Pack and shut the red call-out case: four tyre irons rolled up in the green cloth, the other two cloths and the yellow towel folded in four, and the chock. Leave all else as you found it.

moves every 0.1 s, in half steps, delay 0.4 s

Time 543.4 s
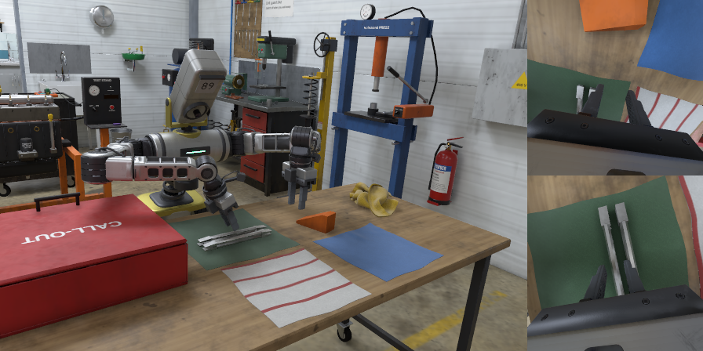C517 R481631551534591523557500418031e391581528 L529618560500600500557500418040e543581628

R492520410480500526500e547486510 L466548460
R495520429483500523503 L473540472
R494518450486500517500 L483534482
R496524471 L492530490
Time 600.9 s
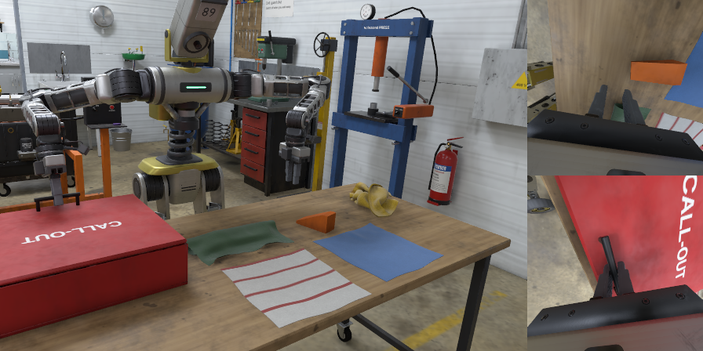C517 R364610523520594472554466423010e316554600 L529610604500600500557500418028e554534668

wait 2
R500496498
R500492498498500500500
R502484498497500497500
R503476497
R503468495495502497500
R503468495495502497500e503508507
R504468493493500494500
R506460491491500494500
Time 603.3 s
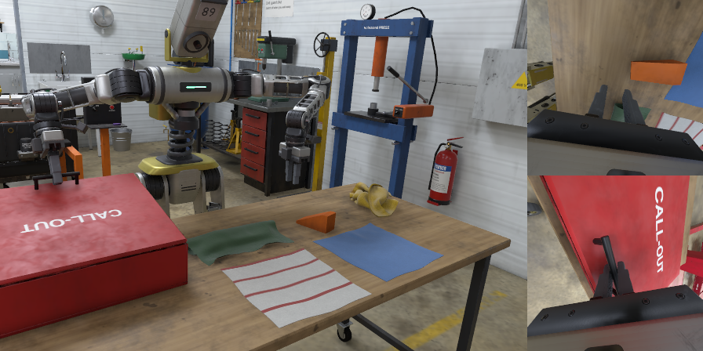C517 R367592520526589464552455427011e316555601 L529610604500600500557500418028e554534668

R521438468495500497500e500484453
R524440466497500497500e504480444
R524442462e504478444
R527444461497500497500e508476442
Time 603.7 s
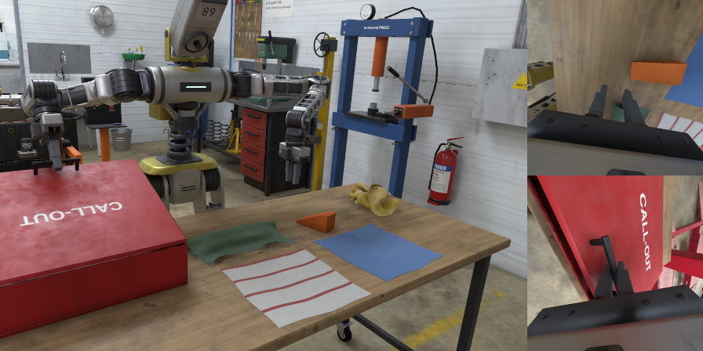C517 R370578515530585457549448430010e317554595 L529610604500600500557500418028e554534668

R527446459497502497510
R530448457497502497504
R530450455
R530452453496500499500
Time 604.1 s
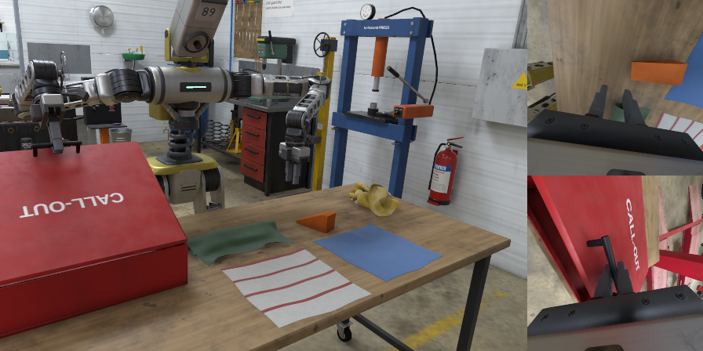C517 R374567509531584456549446431011e317550586 L529610604500600500557500418028e554534668

R533456452494502499500
R533458450493504503500
R533460450493506505500
R533462450492508507500
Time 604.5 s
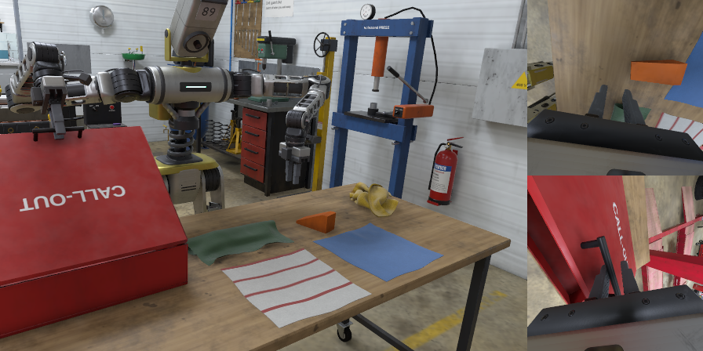C517 R381554499532583454547444432021e321542570 L529610604500600500557500418028e554534668

R533466450494508509500
R534468448498506512500
R534472446501506513500
R536474446503506515500
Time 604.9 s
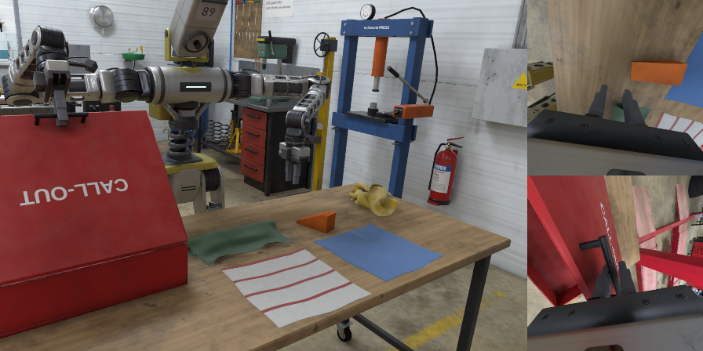C517 R388545489529581450547442433015e327534559 L529610604500600500557500418028e554534668

R534478448505506515500e563452452
R533482452507506516500
R528484455507506516500
R527488461507504516500
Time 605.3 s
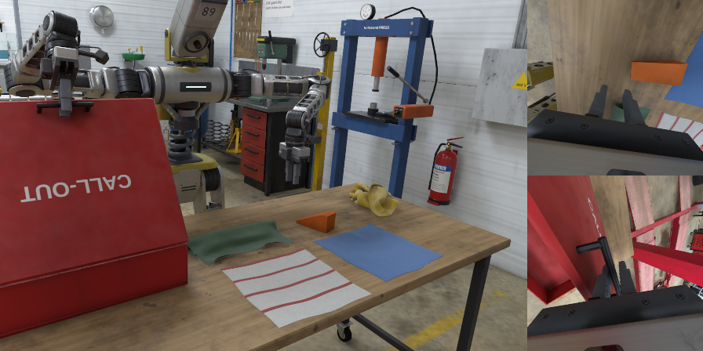C517 R395538478519583448548446431015e339525547 L529610604500600500557500418028e554534668

R522492466507504514500
R518494471506502511500
R515496477502502509500
R509498488501502504500
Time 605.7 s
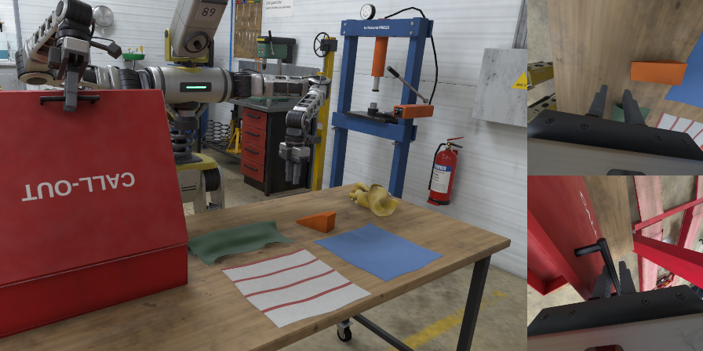C517 R401535468508587452551455427015e350518540 L529610604500600500557500418028e554534668

hold
hold
R506498489502498500500
R515498479504498501500
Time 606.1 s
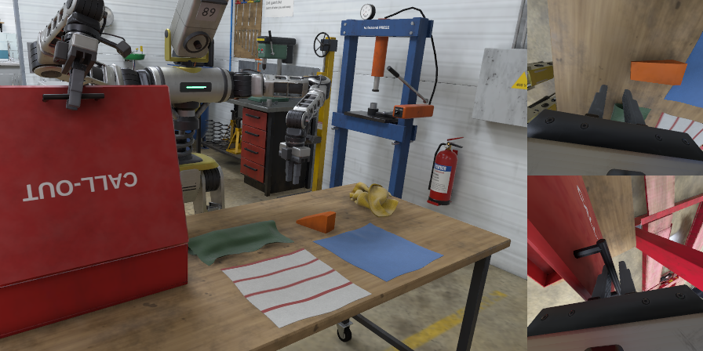C517 R405533462499589455553463424015e361513536 L529610604500600500557500418028e554534668

R520498472508500502500
R523498470512498502500
R520498472512498502500
R517498477510498502500
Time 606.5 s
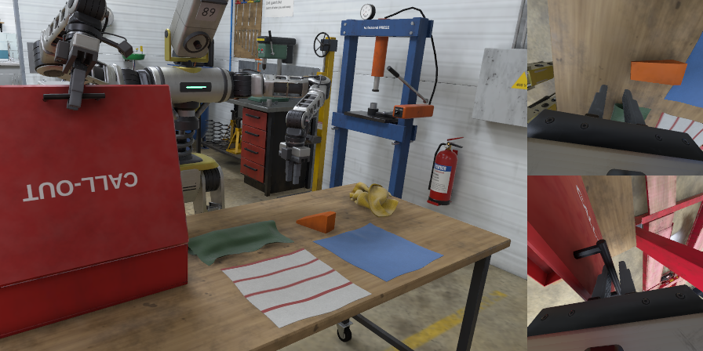C517 R406533460499590457554464424015e366512534 L529610604500600500557500418028e554534668

R512498482505500503500
R509498488503500503500
hold
R502500498
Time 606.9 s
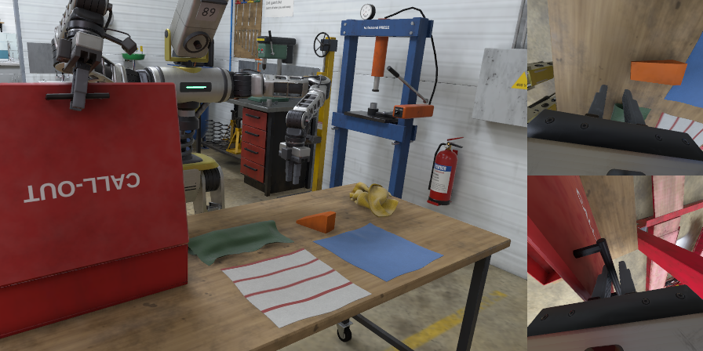C517 R410532455498593463555471422015e378509532 L529610604500600500557500418028e554534668

hold
hold
R498500500
R496500499500502500500 B500500502
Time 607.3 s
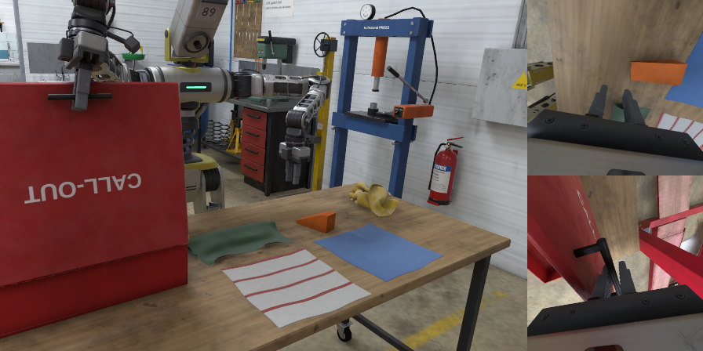C517 R412532452496594467556474421015e389508532 L529610604500600500557500418028e554534668

R494500501 L502500502 B500500504
R494500501 L503500505500498500500 B500500505
R492500500 L503500507 B500500507
R487500501500502500500 L501500506 B500500509
R483500503500504500500 L503500507500498500500 B500500511
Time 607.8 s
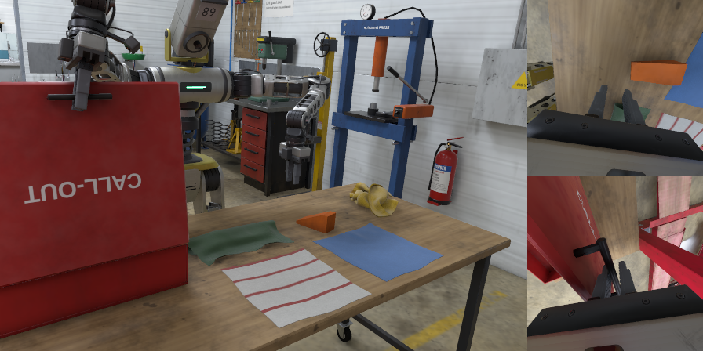C517 R412532452496594467555474421015e389508532 L529610604500600500557500418028e554534668

R477498501500504500500 L503500507 B500500513
R473498500500504500500 L503500507500498500500 B500500514
R469500502500504500500 B500500516
R465500503500506500500 L501500504 B500500517
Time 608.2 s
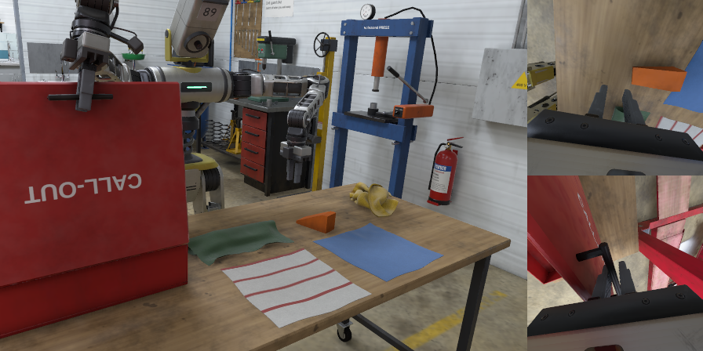C517 R414532452496594467556474421015e389508531 L531610608500600500560500420028e553534672

R460500504500506500500 L501500504500498500500 B500500518
R456500505500506500500 L501500504 B500500519
R452500504500508500500 L501500504 B500500521
R451500502500508500500 L501500504 B500500522
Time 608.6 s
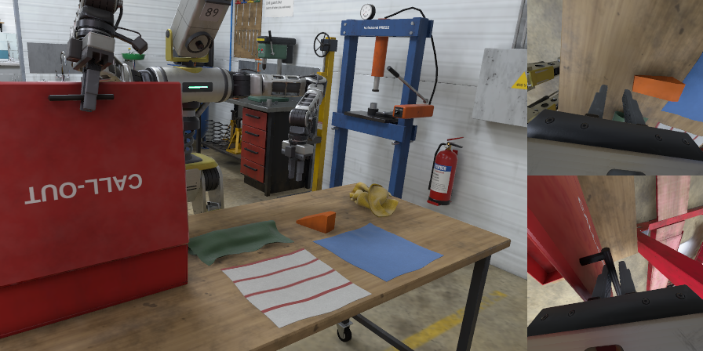C517 R417532452497594467557474422015e388509530 L533610614500600500565500424028e552534679

R448500503500508500500 L501502504 B500500522
R444500504500508500500 L501502504500498500500 B500500523
R440500504500508500500 B500500523
R440500504500510500500 B500500524
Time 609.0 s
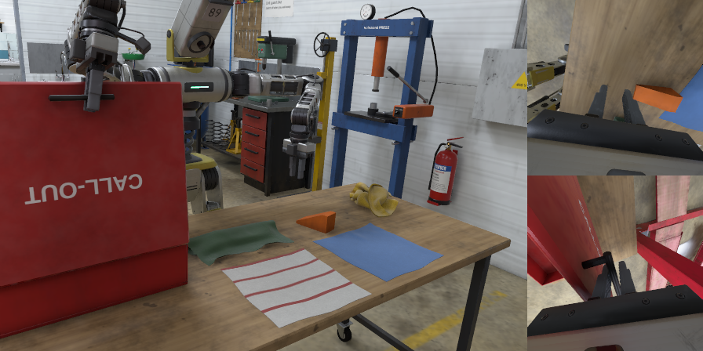C517 R418532452497594466558474423015e386510527 L535610622500600500570500429028e548534690

R438500503500510500500 B500500524
R438500503500508500500 L502500502 B500500524
R438500503500508500500 B500500524
R438500503500510500500 B500500524
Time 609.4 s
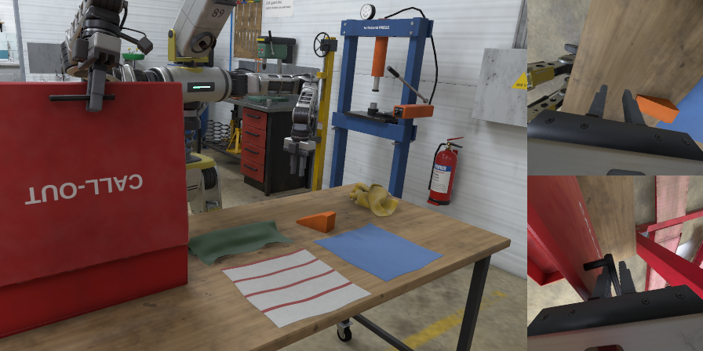C517 R419532452497594466558474423015e385511525 L536610629500600500575500434028e546534697

R438500503500510500500 B500500524
R438500503502510500500 L500500498 B500500523
R438500503500510500500 B500500522
R438500503500510500500 L498500498 B500500521
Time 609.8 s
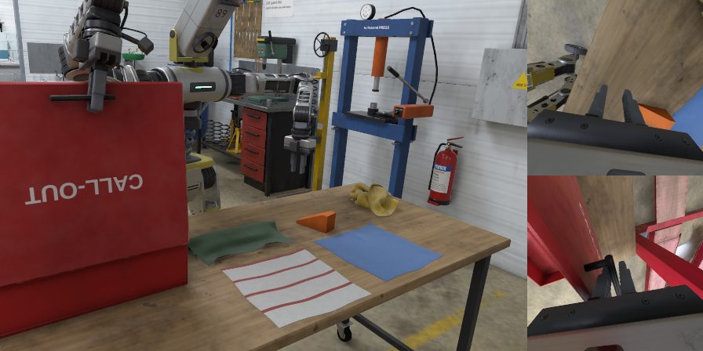C517 R420532452498594466559474423015e385514523 L537610638500600500580500440028e541534706

R440500504500508500500 L498500498 B500500521
R442500502500508500500 L501500496 B500500520
R446500503500508500500 L501500496 B500500518
R448500503500508500500 L501500496500502500500 B500500517
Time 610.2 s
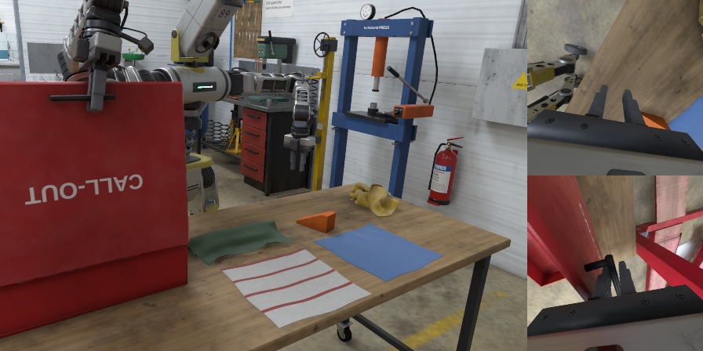C517 R419532452498594466558474423015e385516522 L537610645500600500584500446028e537534713

R450500504500508502500 L501500496 B500500516
R454500503500508502500 L501500496 B500500514
R456500503502506500500 L499500496500502500500 B500500512
R461502502502506500500 L499500494 B500500511
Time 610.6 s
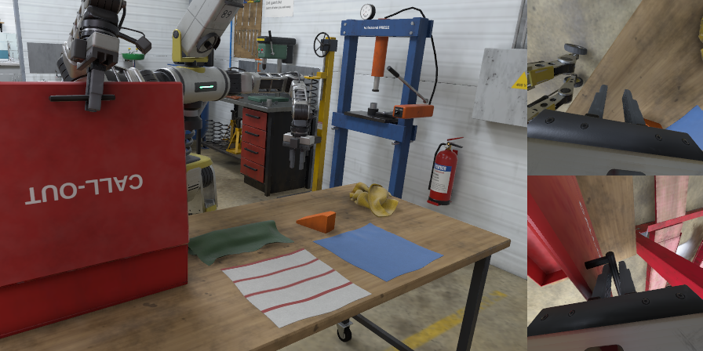C517 R418532452498594466558474423015e385519521 L537610651500600500587500450028e533534719

R465502501500506500500 L499498494 B500500510
R471500502 L501500494500502500500 B500500508
R473500502500504500500 L501500494 B500500505
R477500501 L499500494500502500500 B500500503
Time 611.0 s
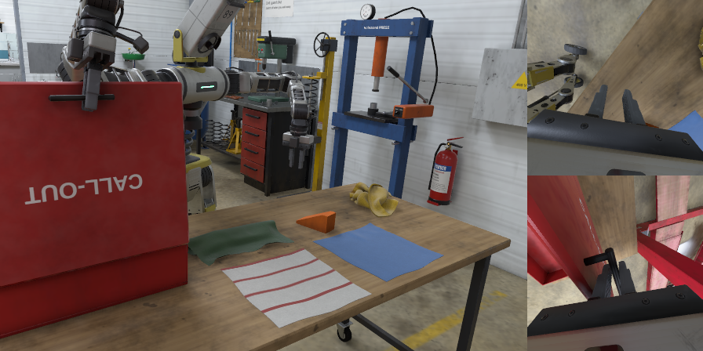C517 R417532452497594467557474422015e386522520 L536610655500600500588500453028e530534723

R482500500500502500500 L500500492
R488500499500502500500 L501500494500502500500
R492500500 L501500496
hold
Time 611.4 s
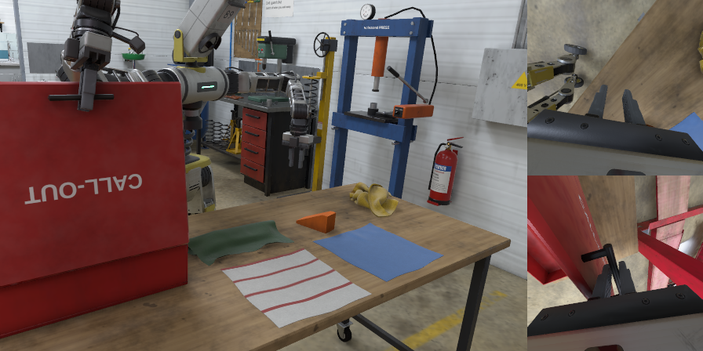C517 R414532452497594467556474421015e386524520 L536610656500600500589500454028e529534724

L500498498
hold
hold
hold
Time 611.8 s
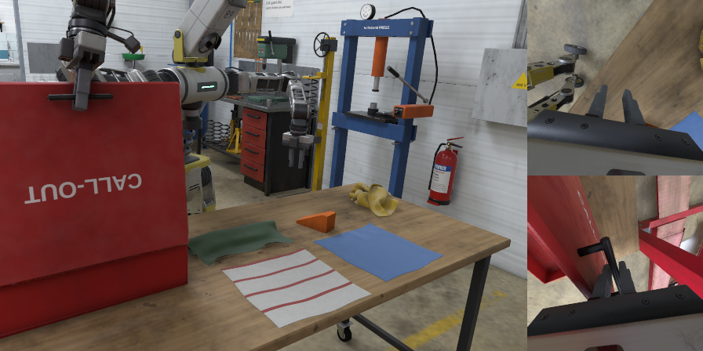C517 R412532452496594467555474421015e385525520 L536610655500600500588500453028e529534723

R505500495497502503500
R513500488494502507500
R518500481495504513500
R520502474498504518500
R525502470500504520500
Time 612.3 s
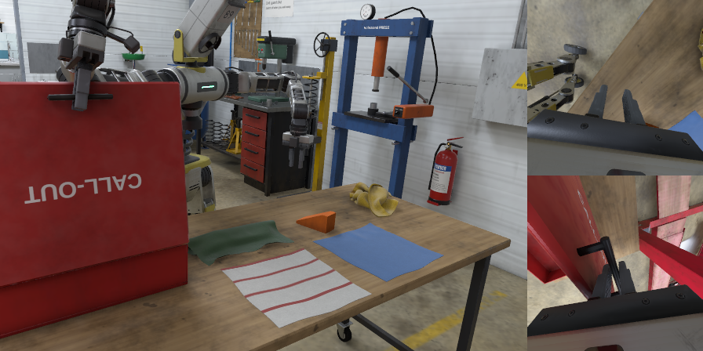C517 R412532452496594466555474421015e386525520 L536610654500600500588500453028e529534723

R525502470500504520500
R522502472500502520500
R522504474500502520500
R520504476500502518500
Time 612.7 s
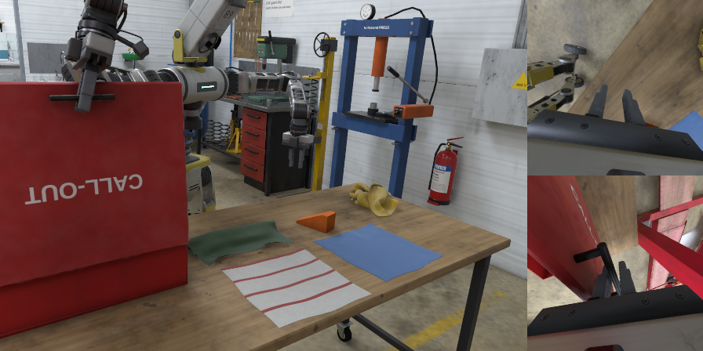C517 R415532448487593464556477420015e390522519 L536610654500600500588500453028e529534723

R517502479501502516500
R510502490
R505500497
hold
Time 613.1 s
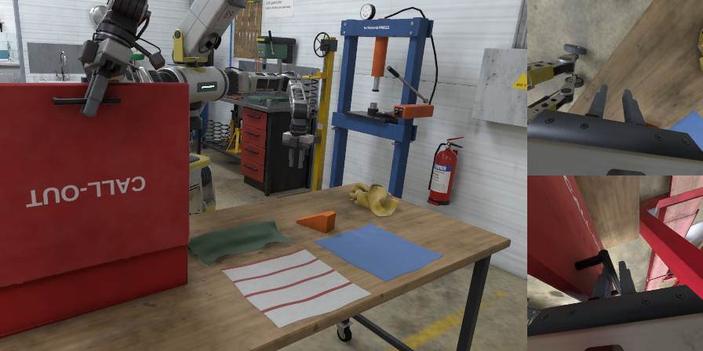C517 R421533442470589465557487419015e407515517 L536610654500600500588500453028e529534723

hold
R506502493496500507500
R511502488495500515500
R513502488497500514500
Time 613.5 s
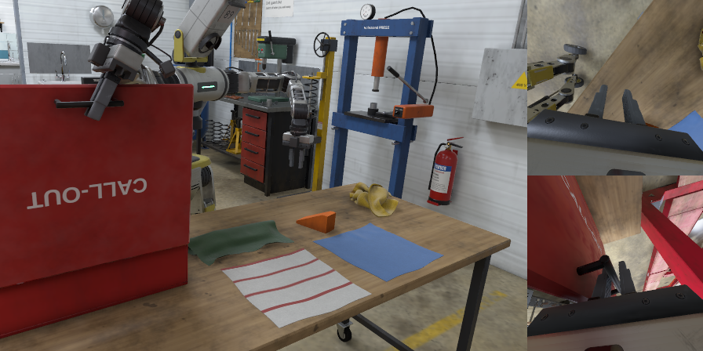C517 R423534439465587466557491418015e411513517 L536610654500600500588500453028e529534723

R512502492500502508500
R507504495
hold
R500502498498500502500
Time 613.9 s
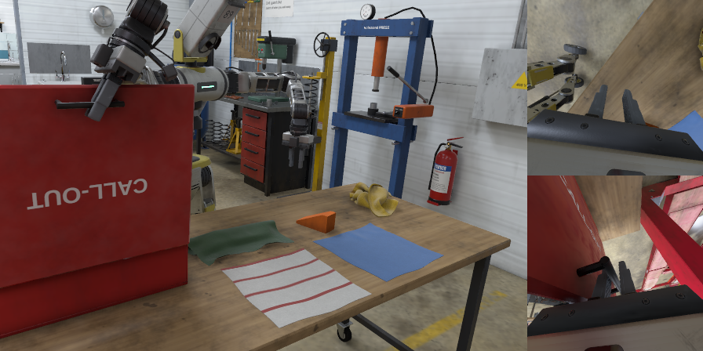C517 R424534438459584464557493418015e416513518 L536610654500600500588500453028e529534723

R500502498
hold
R500502498500500500508
hold
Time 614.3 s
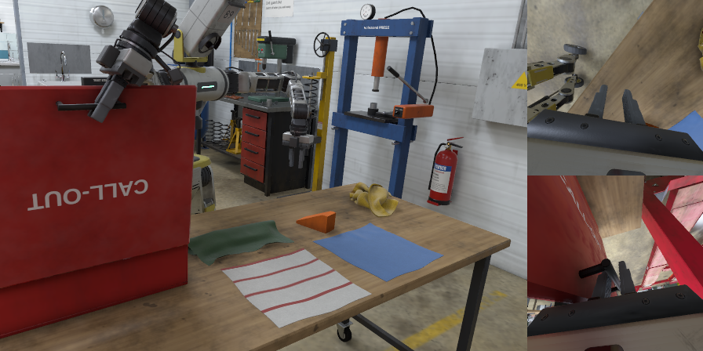C517 R425534437457583465557495418015e420513518 L536610654500600500588500453028e529534723

hold
hold
hold
hold
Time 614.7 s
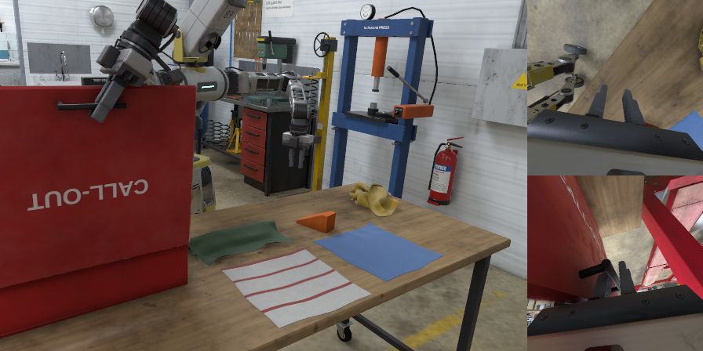C517 R425534437457583465557495418023e420512518 L536610654500600500588500453028e529534723

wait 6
R503492503
R507482506
R512470509
R516462512498500502500
R521460515495500503500
R523462517491502506500
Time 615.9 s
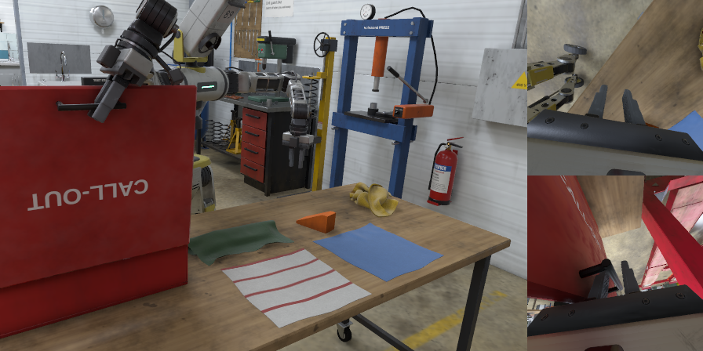C517 R426533438457583465557495418023e421512519 L536610654500600500588500453028e529534723

R526464520486502509500
R532466523485502511500
R539466529485498505500
R547468537486494499500
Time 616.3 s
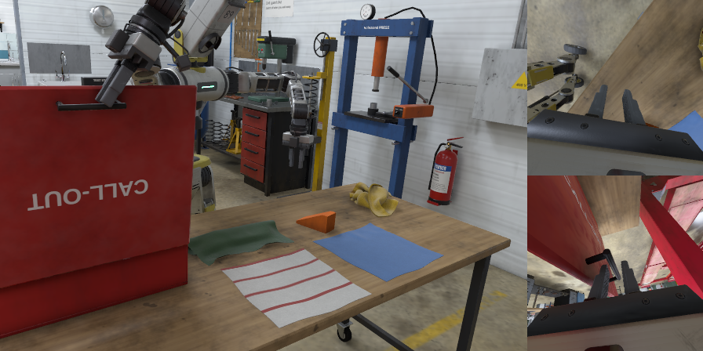C517 R429526440456582463557494418023e424509520 L536610654500600500588500453028e529534723

R554468544485492493500
R563468550484490488500
R565470559485488485500e477490503
R560476566487488485500e476478507
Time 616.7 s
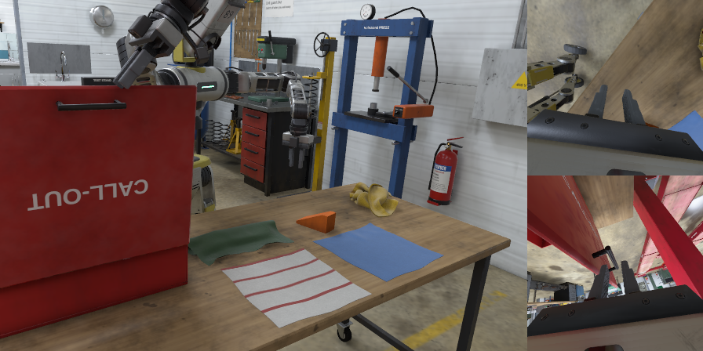C517 R437517446452574453558487420023e419507520 L536610654500600500588500453028e529534723

R550488574494490480500e471470512
R546498581503492478500e468470516
R541506584507492477500e471476512
R537510586507492475500e472484508
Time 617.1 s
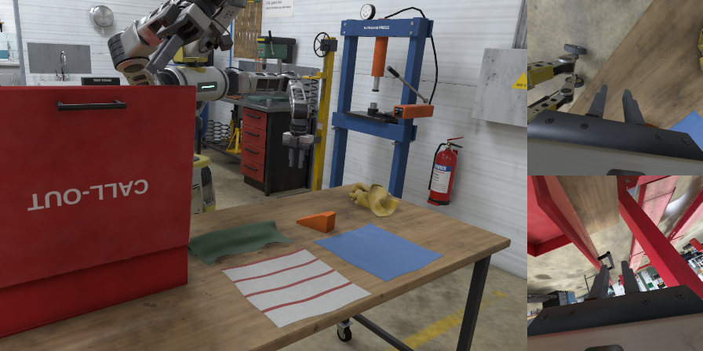C517 R451510458463572441562472427023e414505521 L536610654500600500588500453028e529534723

R535512587505492475500e474490507
R535512587505492475500
R535520587507492475500
R533528585507492475505
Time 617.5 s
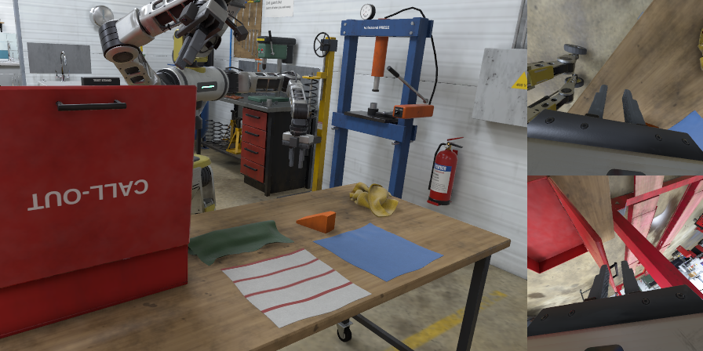C517 R459510473476575439562463431023e409500523 L536610654500600500588500453028e529534723

R530540580512494482500
R527552575517496489506
R524564570518498494500e505506497
R517570563519500498506e502496502
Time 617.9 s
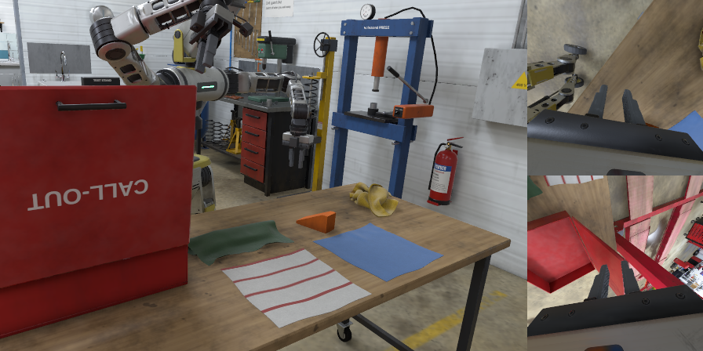C517 R468514495497581441558453433023e404501523 L536610654500600500588500453028e529534723

R513576556520500502500e504500499
R514578552520500502505e508510493
R514582552520500502500e510516492
R512582552520500500506e512518492
